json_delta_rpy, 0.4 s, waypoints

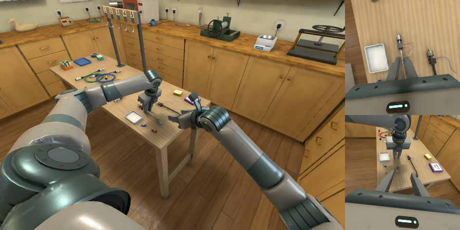R 535 372 948, 27 78 -56, 94 -34 -1, 60. L 568 625 816, 2 32 -95, 100 -5 1, 21. Camera 120 57 1422, 57 47 -67, 64 -77 0

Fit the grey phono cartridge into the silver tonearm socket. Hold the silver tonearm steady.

{"right": {"position": {"x": -0.1, "y": -0.1, "z": 0.2}, "rotation": {"roll": 0.1, "pitch": -0.1, "yaw": 0.1}}, "left": {"position": {"x": 0.4, "y": 11.3, "z": 54.6}, "grip": 0.46}}
